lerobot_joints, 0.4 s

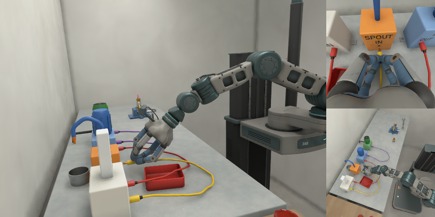R joints -5 113 57 63 -7 14 130, 46 -657 55, -11 -72 -68, -63 59 -51, 6, tips 0 -10 158, 10 0 159, 0 15 157, -16 0 157. Torso joints 582. Base. Camera 810 -819 391, -92 33 -21, 34 94 -6
{"j1.pos": -5.0, "j2.pos": 113.2, "j3.pos": 57.2, "j4.pos": 62.6, "j5.pos": -6.9, "j6.pos": 13.6, "j7.pos": 129.9, "grip.pos": 4, "thumb_x.pos": 0.0, "thumb_y.pos": -10.0, "thumb_z.pos": 158.3, "index_x.pos": 9.7, "index_y.pos": 0.0, "index_z.pos": 158.8, "middle_x.pos": 0.0, "middle_y.pos": 15.2, "middle_z.pos": 156.9, "ring_x.pos": -15.6, "ring_y.pos": 0.0, "ring_z.pos": 156.7, "t1.pos": 582.1, "forward.pos": 0.0, "left.pos": 0.0, "turn_left.pos": 0.0}

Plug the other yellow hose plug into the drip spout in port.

{"j1.pos": -2.8, "j2.pos": 110.9, "j3.pos": 58.9, "j4.pos": 60.5, "j5.pos": -6.9, "j6.pos": 12.6, "j7.pos": 129.9, "grip.pos": 0, "thumb_x.pos": 0.0, "thumb_y.pos": -3.4, "thumb_z.pos": 154.9, "index_x.pos": -0.9, "index_y.pos": 0.0, "index_z.pos": 153.2, "middle_x.pos": 0.0, "middle_y.pos": 8.2, "middle_z.pos": 153.8, "ring_x.pos": -10.1, "ring_y.pos": 0.0, "ring_z.pos": 154.2, "t1.pos": 582.1, "forward.pos": 0.2, "left.pos": 0.0, "turn_left.pos": 0.0}
